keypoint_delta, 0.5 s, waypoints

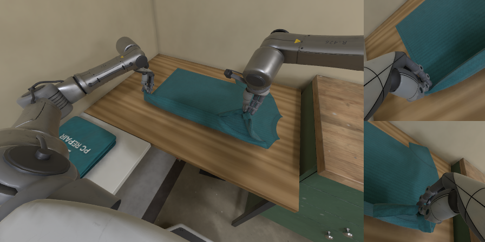R 249 432 433, -6 99 -12, 63 13 76, 0, tips 19 52 131, 27 61 136, 6 60 136, -11 53 132. L -184 514 653, -14 94 -30, -43 -33 -84, 0, tips 20 -57 128, 27 -61 135, 6 -60 135, -11 -54 131. Base. Head 26 49. Camera 594, 0 76 66, 100 0 0

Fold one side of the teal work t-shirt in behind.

R537513572497498488494500490t504532479i493474487m500484492r500501500 L518509535490489480489493478t503474484i494525488m499514493r500500500 B500500500
